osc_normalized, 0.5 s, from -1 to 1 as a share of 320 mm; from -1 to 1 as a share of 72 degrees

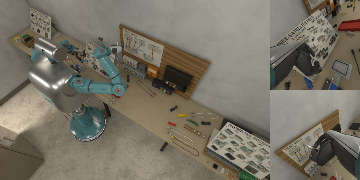R 438 -305 587, 73 48 -49, 52 -85 -7, 1, tips 19 35 106, 20 55 108, 6 46 62. L 406 208 178, -14 -22 -97, -85 53 0, 10, tips 17 -29 107, 18 -65 107, 6 -43 74. Base. Camera -267 -936 1418, 45 30 -84, 56 -83 1

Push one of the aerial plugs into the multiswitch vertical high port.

[0.000, 0.000, 0.000, 0.000, 0.000, 0.000, 1.00, 0.000, 0.000, 0.000, 0.000, 0.000, 0.000, 0.000, 0.000, 0.000, 0.000, 0.000, 0.000, 0.000, 0.000, 0.000, 0.78, 0.000, 0.000, 0.000, 0.000, 0.000, 0.000, 0.000, 0.000, 0.000, 0.000, 0.131, 0.000]
